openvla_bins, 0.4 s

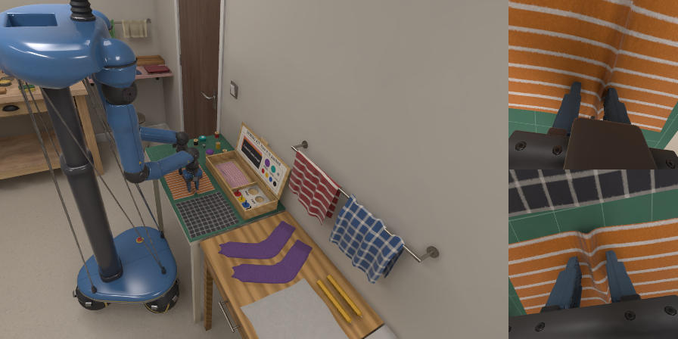R -335 102 1633, -10 79 60, -86 23 -45, 33. L -411 11 1741, -10 79 60, -86 23 -45, 32. Base. Camera 1108, 10 -79 -60

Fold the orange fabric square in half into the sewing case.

128 127 128 128 128 128 97 128 127 127 128 128 128 94 128 128 128
